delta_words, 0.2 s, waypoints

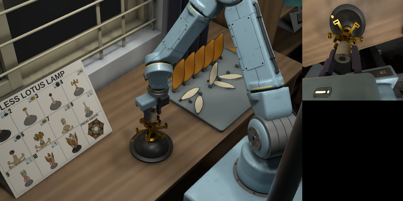R 39 968 1005, 0 100 1, 82 -1 57, 39. Base. Camera 1139, 1 67 74, 100 -2 0

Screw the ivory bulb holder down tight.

R left 4 near 2 close 39
